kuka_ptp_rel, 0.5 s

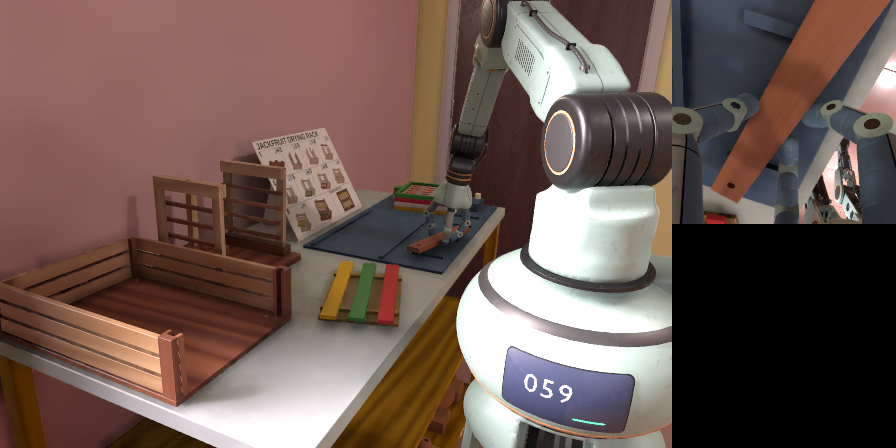R joints 150 61 86 17 31 121, -519 -326 838, -5 -16 -99, 25 95 -17, 35, tips 0 -32 147, 17 15 144, -17 15 143. Torso joints 318. Base. Camera 719 -4 1253, -85 -43 -30, -46 89 2

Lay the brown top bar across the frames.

PTP_REL {A1 0.08, A2 -2.66, A3 0.74, A4 -0.86, A5 1.85, A6 0.95}
GRIP(20.1)
